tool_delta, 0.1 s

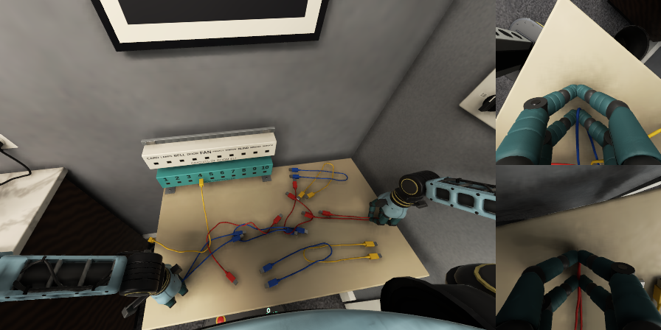R 471 647 281, 1 100 0, -6 0 -100, 0, tips 19 -6 130, 19 5 130, -19 5 131, -19 -5 131. L -213 648 67, 0 100 0, -69 0 72, 0, tips 19 3 132, 19 -6 132, -19 -5 132, -19 4 132. Base. Camera 1450, 0 77 63, 100 0 0

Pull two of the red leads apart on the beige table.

R501500500500500500501t500526483i500464471m500463469r500538469 L500500500500500500500t500471480i500540467m500539468r500461467 B500500500
